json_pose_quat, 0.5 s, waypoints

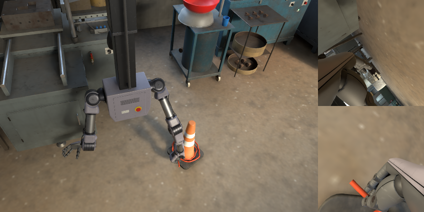R -159 -381 62, 2 -48 -88, 5 88 -48, 9, tips 15 30 126, 21 55 127, 5 53 127, -11 49 122, -28 48 109. L 33 486 257, -82 55 -15, -57 -80 19, 96, tips 15 12 123, 26 -105 124, 5 -106 125, -16 -106 122, -40 -102 103. Base. Camera -1182 218 2003, 64 -25 -72, -32 -95 4
{"right": {"position": [-0.159, -0.381, 0.062], "rotation": [0.013, 0.020, 0.969, -0.246], "gripper": 0.009, "thumb": [0.015, 0.030, 0.126], "index": [0.021, 0.055, 0.127], "middle": [0.005, 0.053, 0.127], "ring": [-0.011, 0.049, 0.122], "little": [-0.028, 0.048, 0.109]}, "left": {"position": [0.033, 0.486, 0.257], "rotation": [0.131, -0.700, 0.291, 0.639], "gripper": 0.096, "thumb": [0.015, 0.012, 0.123], "index": [0.026, -0.105, 0.124], "middle": [0.005, -0.106, 0.125], "ring": [-0.016, -0.106, 0.122], "little": [-0.040, -0.102, 0.103]}, "base": [0.000, 0.000, 0.000]}

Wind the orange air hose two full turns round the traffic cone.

{"right": {"position": [-0.157, -0.378, 0.054], "rotation": [0.019, 0.028, 0.973, -0.229], "gripper": 0.000, "thumb": [0.017, 0.060, 0.115], "index": [0.020, 0.039, 0.121], "middle": [0.005, 0.043, 0.122], "ring": [-0.011, 0.045, 0.121]}}
